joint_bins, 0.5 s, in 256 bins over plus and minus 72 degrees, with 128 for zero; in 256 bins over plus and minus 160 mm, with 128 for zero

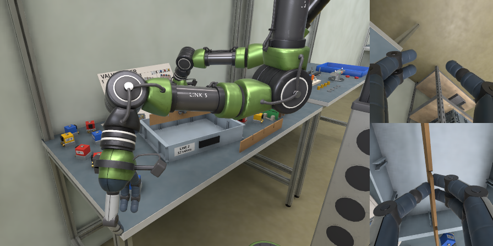R joints -30 25 62 -23 -63 -132, 578 38 120, -14 3 -99, -97 20 14, 0, tips 0 -7 144, 12 7 146, -12 7 146. L joints 65 -9 108 -36 -81 -115, 172 567 151, 0 0 -100, -64 76 0, 40, tips 0 29 145, 12 -28 146, -12 -28 146. Torso joints 816. Base. Camera -169 730 512, 66 -63 -41, -69 -72 1

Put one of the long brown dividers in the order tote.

128 130 121 126 132 130 0 128 128 128 128 128 128 128 128 128 128 128 128 128 128 128 80 128 128 128 128 128 128 128 128 128 128 128 128 128
